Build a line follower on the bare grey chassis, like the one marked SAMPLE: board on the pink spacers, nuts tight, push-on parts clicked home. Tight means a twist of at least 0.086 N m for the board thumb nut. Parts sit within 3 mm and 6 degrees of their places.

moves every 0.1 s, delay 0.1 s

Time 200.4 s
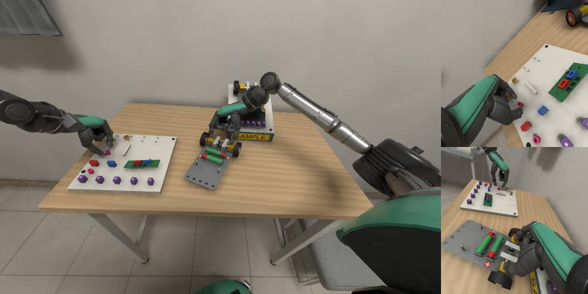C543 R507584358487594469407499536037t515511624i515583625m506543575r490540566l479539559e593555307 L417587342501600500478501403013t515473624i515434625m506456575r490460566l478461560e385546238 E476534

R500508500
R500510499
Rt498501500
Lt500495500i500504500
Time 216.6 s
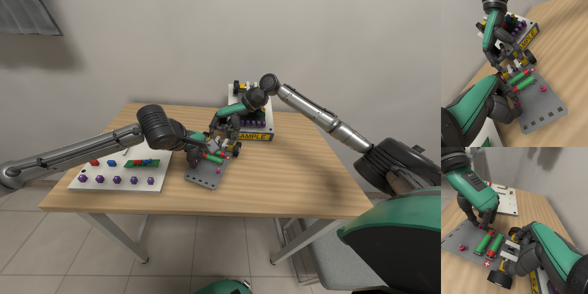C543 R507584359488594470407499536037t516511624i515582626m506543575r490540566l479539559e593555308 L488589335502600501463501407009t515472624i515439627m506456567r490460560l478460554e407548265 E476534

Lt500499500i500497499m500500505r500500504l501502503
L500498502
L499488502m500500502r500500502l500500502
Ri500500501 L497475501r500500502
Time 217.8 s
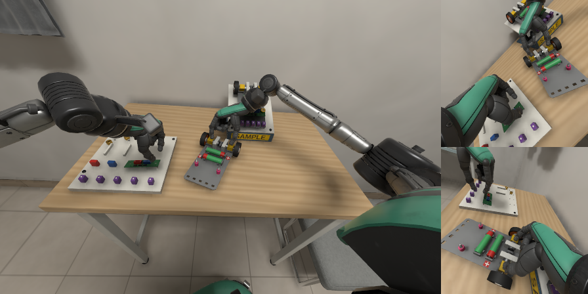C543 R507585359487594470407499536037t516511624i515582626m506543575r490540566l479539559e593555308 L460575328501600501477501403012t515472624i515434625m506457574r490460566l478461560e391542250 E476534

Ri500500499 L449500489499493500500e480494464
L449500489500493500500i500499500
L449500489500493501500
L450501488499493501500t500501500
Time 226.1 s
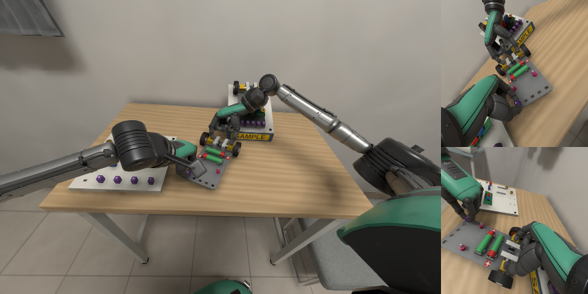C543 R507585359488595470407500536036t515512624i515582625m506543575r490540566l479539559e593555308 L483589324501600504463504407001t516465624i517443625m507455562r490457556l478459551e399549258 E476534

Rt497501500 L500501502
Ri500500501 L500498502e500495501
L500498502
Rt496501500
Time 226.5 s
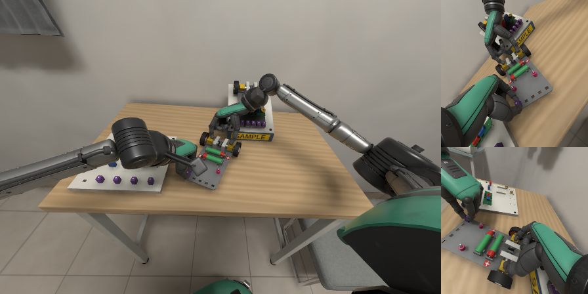C543 R507585359488594469407500536036t516511624i515581625m506543575r490540566l479539559e593555308 L483588324500600502463502407002t516466624i517443625m507455562r490457556l478459551e399549258 E476534

Ri500501500
Ri500502500 L500499501
hold
L500501501
L500502501t501481493i503519492
Lt500493498i501507498
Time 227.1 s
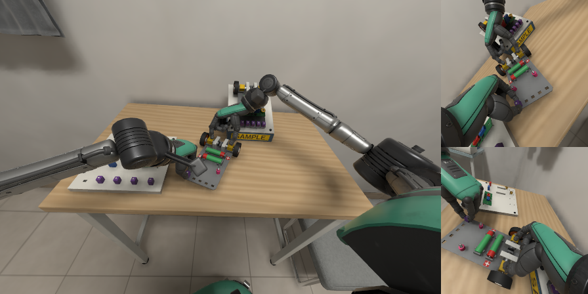C543 R507585359488594470407499536036t516511624i515582626m506543575r490540566l479539559e593555308 L483589324501600502463502407002t516466624i517443625m507455562r490457556l478459551e399548258 E476534

Lt500501500i500499500
Lt500501500i499499500
Rt495501500 Lt500502500i499498500
Lt500502500
Lt500505500i499494500m500500502r500501501l500501501
Ri499502499 Li499494500r500501502l501502503
Lt499503500m500500505r500502506l501502505
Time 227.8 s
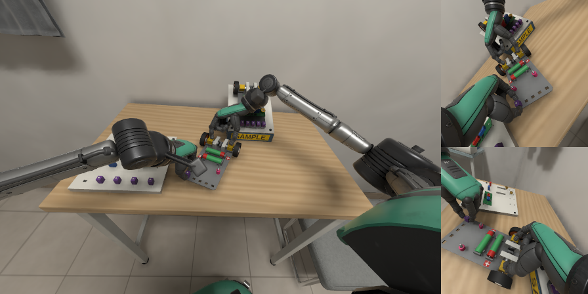C543 R507585359488594470407499536037t516511624i515582626m506543575r490540566l479539559e593555308 L483589324501600502463502407008t516470625i516439626m507455563r490457556l478459551e399548258 E476534

Lm500501508r500501504l500501503
Ri500501500 Lr500501507l500500502
Lm500499504l500500502
Ri500500501 L500499501m500500502
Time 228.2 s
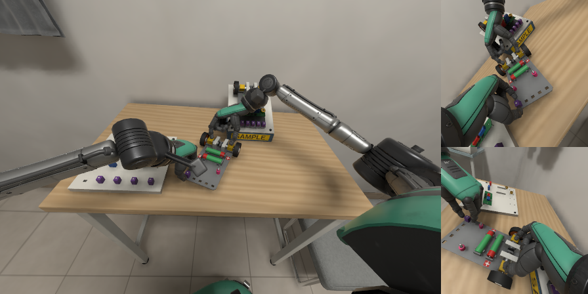C543 R507585359488594469407500536037t516511624i514584625m506543575r490540566l479539559e593555308 L483589324501600502463502407013t515473625i515434626m507456571r490459562l478461555e399548258 E476534

Ri500499501 L499487501m500500502r500500502
L496474501l501500502
L483467499500497500500m499500502
L468470497499494500500
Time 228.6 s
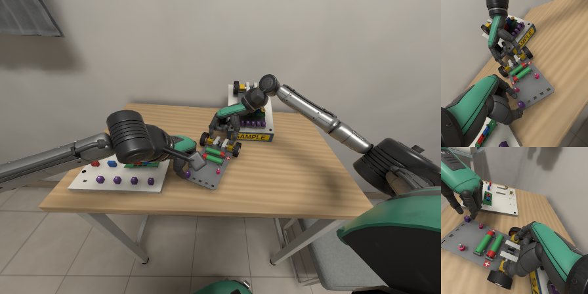C543 R507585359487594470407499536038t516511624i515583626m506543575r490540566l479539559e593555308 L482583324501600503463503407013t515473625i515434626m507456573r490460566l478461558e399546258 E476534

Rt495502500 L455481496499492500500m500500501l500500501
Ri501499500 L449493495499491500500e475493468
L447500495499490500500e476494465
Ri501498500 L446501495499490500500i500499500
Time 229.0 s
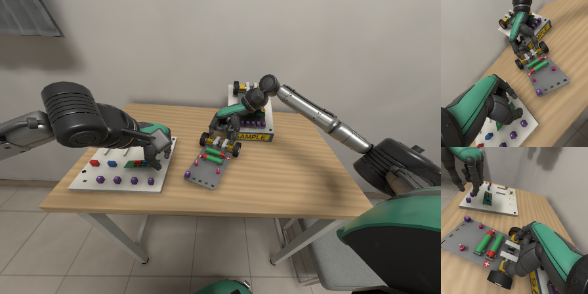C543 R507585359487594470407499536037t516511624i515583626m506543575r490540566l479539559e593555308 L468575322500600502471502404013t515473625i515434626m506456574r490460566l479461559e390542248 E476534

L446501495499490500500
L446501494499490500500
L447503494499490500500
Ri499499500 L450506495499490500500t500501500
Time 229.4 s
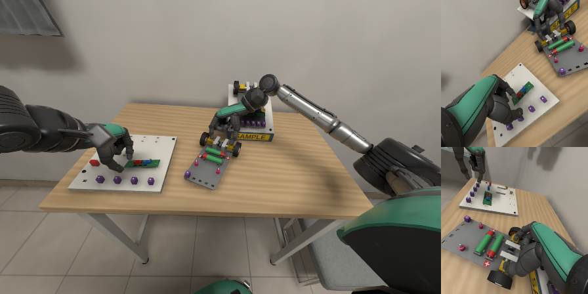C543 R507585359488594469407500536037t516511624i516582626m506543575r490540566l479539559e593555308 L442575319500600502487502401013t515473625i515433626m507456574r490460566l478461559e382541232 E476534

L461513497499492501500
L475518498499495501500
L489515500
Rt496503500
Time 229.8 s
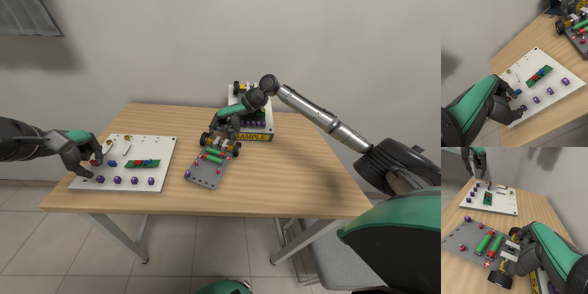C543 R507585359488594469407499536037t516511624i515582626m506543575r490540566l479539559e593555308 L426579317500600501498501400014t515474625i515433626m507456574r490460566l478461559e379541221 E476534

hold
hold
hold
Ri500499499 L500510501e499499498
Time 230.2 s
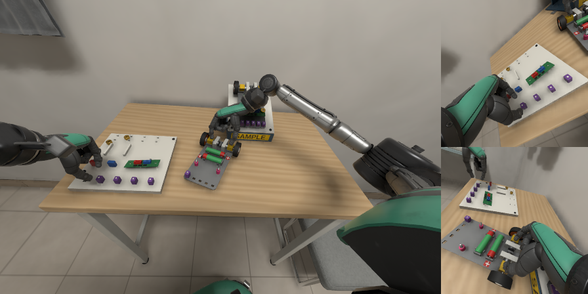C543 R507585359488594469407499536037t516511624i515582626m506543575r490540566l479539559e593555308 L425581317500600501499501400014t515474625i515433626m507456574r490460566l478461559e379542221 E476534

L500519501
L499520501
L499516501
L500510501
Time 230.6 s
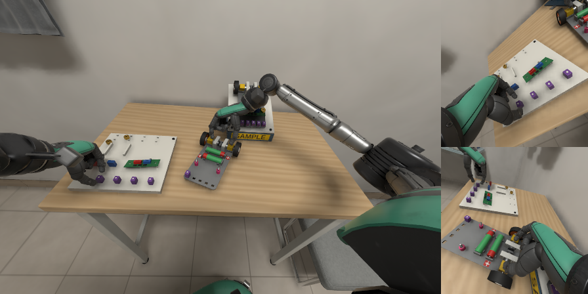C543 R507585359488594469407500536036t516511624i515582625m506543575r490540566l479539559e593555308 L425586317500600501499501400014t515474625i515433626m507456574r490460566l478461559e379542220 E476534

hold
Ri499500501
Lt500496500i500505500
Ri500501501 Lt500494500i500507500
Li500507500
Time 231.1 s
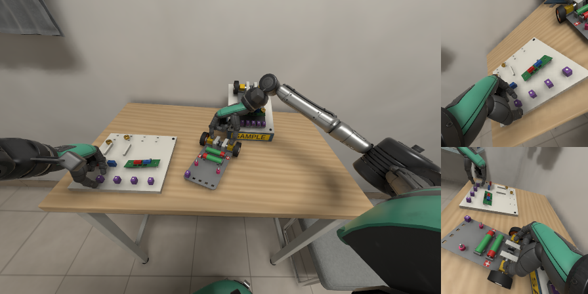C543 R507585359488594469407500536036t516511624i515581625m506543575r490540566l479539559e593555308 L425589317500600501499501400013t515473625i515434626m507456574r490460566l478461559e379543220 E476534

Lt500495500i501508500
Rt495502501 Lt500495500i501507500
Ri500502500 Lt500495500i501503499
Lt501491497i502512496m500500499r500500499
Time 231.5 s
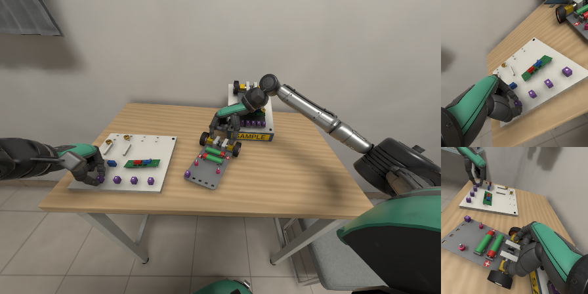C543 R507585359487594470407499536036t516512624i515581626m506543575r490540566l479539559e593555308 L425589317500600501499501400004t515467625i516441627m507456574r490460566l478461559e379543220 E476534

Rt495502500 Lt502482493i504521491m500500497r500500497l501500498
Lt503475489i505528487
Lm500500497r500500497l501499497
Li502529486m500500497r500500497
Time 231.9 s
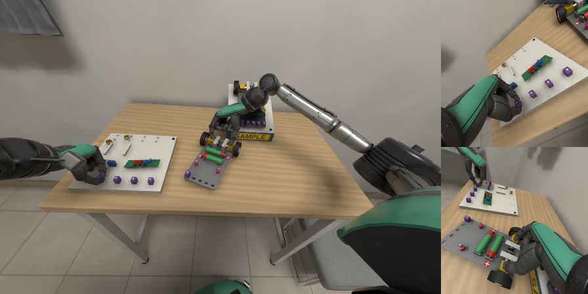C543 R507585359488594469407500536037t516512625i515583626m506543575r490540566l479539559e593555308 L425589317500600501499501400001t515465624i519442626m507456572r490460565l479461558e379543220 E476534

Rt495501499 Li504528487m500500497r500500497l501500498
Lm500500497r500500497l500500498
L500498501
L500487501t504476490m500500497r500499497l500500498
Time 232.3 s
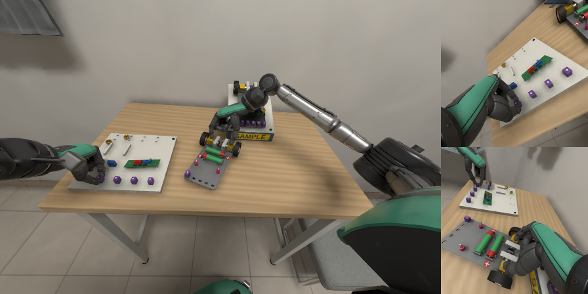C543 R507585359488594469407500536037t516511624i515583626m506543575r490540566l479539559e593555308 L425589317500600501499501400001t514465624i516443626m507456568r490460561l479460555e379543220 E476534

L503475501
Ri500500499 L515468502500502500500m500500497r500499497l500499498
L528468504500504500500
L541478506500506500500t505475490m500499498r500499498
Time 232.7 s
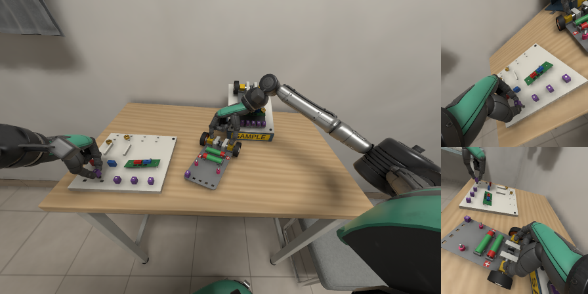C543 R507585359487594470407499536037t516511624i515583625m506543575r490540566l479539559e593555308 L428580317500600501498501400001t514465624i516443626m507456565r490459558l479460553e379541222 E476534

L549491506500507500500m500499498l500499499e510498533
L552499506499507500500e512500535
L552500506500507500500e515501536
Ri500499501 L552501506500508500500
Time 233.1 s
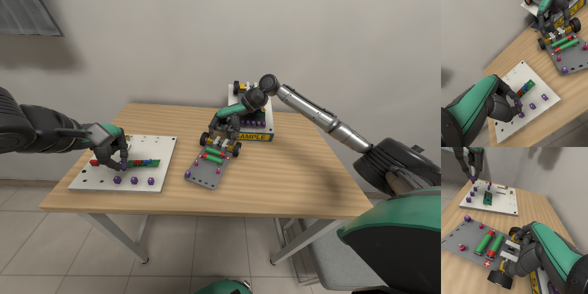C543 R507585359488594469407500536037t516511624i515583625m506543575r490540566l479539559e593555308 L446574318500600501489501401002t515466624i516443626m507455563r490458556l478459551e383540235 E476534

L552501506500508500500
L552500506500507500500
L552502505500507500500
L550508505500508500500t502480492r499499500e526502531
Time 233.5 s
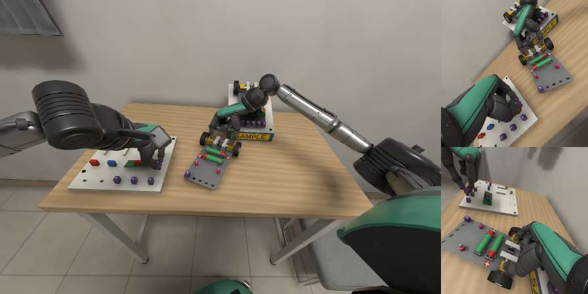C543 R507585359488594470407499536037t516511624i515582625m506543575r490540566l479539559e593555308 L468574320500600501478501402000t516460623i517450624m507455563r490458556l478459551e392541251 E476534

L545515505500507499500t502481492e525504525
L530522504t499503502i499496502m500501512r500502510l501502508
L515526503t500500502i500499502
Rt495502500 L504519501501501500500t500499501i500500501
